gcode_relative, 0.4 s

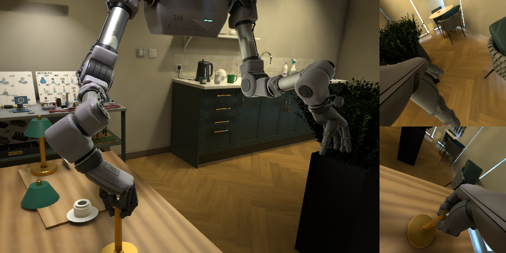R 459 -367 902, 0 -1 -100, 33 94 -1, 9, tips 14 34 124, 21 58 125, 5 59 125, -11 40 62, -27 38 56. L 534 281 1016, 19 -4 -98, 8 -100 6, 96, tips 15 12 123, 26 -105 124, 5 -106 125, -16 -106 122, -40 -102 103. Base. Camera 1093 -501 1303, -86 43 -27, 43 90 5

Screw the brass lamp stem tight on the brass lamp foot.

T1 G91 G1 X1.4 Y0.8 Z-0.5 A0.1 B0.0 C-42.2 S0.0
T1 M100 (ring) -0.1 0.0 -2.7
T1 M100 (little) 0.0 1.0 -1.7
